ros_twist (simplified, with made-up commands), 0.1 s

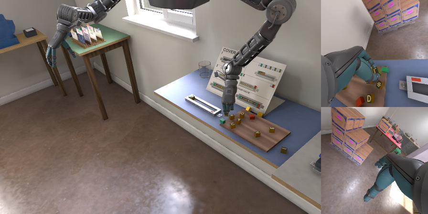R 583 -254 430, 0 0 -100, 100 0 0, 96, tips 15 -12 123, 21 106 124, 4 106 125, -13 107 122. L 103 367 71, -8 -3 -100, -91 -41 8, 10, tips 15 -29 124, 15 -63 125, 6 -45 63, -10 -43 56. Base. Camera 1063 957 891, -54 -63 -56, -68 72 -14

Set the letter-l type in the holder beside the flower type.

right_twist: {linear: {x: 0.000, y: 0.000, z: 0.000}, angular: {x: 0.00, y: 0.00, z: 0.00}}
right_gripper: {position: 0.096}
right_thumb: {thumb_x: 0.000, thumb_y: 0.000, thumb_z: 0.000}
right_index: {index_x: 0.000, index_y: 0.000, index_z: 0.000}
right_middle: {middle_x: 0.000, middle_y: 0.000, middle_z: 0.000}
right_ring: {ring_x: 0.000, ring_y: 0.000, ring_z: 0.000}
left_twist: {linear: {x: -0.067, y: -0.262, z: 0.000}, angular: {x: 0.00, y: 0.06, z: -0.62}}
left_gripper: {position: 0.000}
left_thumb: {thumb_x: 0.000, thumb_y: 0.000, thumb_z: 0.000}
left_index: {index_x: 0.000, index_y: 0.000, index_z: 0.000}
left_middle: {middle_x: 0.000, middle_y: 0.000, middle_z: 0.000}
left_ring: {ring_x: 0.000, ring_y: 0.000, ring_z: 0.000}
cmd_vel: {linear: {x: 0.000, y: 0.000}, angular: {z: 0.00}}
